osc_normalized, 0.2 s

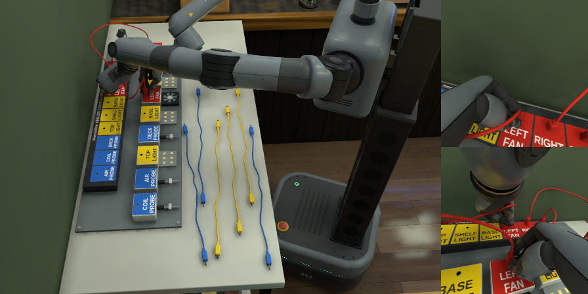R 654 181 55, 10 43 -90, 98 -18 3, 0, tips 16 44 122, 25 63 127, 6 44 121, -14 44 56. L 776 214 65, 34 -43 -84, -52 -83 21, 0, tips 12 -39 124, 24 -58 127, 6 -46 122, -14 -43 56. Base. Camera 31 1182 1040, 23 -63 -74, -94 -35 0

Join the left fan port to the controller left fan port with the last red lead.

[0.008, 0.000, 0.004, 0.011, -0.003, 0.154, 1.00, 0.000, 0.000, 0.000, 0.000, 0.000, 0.000, 0.000, 0.000, 0.000, 0.000, 0.000, 0.000, 0.000, 0.000, 0.000, 0.000, 0.000, 0.000, 1.00, 0.000, 0.000, 0.000, 0.000, 0.000, 0.000, 0.000, 0.000, 0.000, 0.000, 0.000, 0.000, 0.000, 0.000, 0.000]
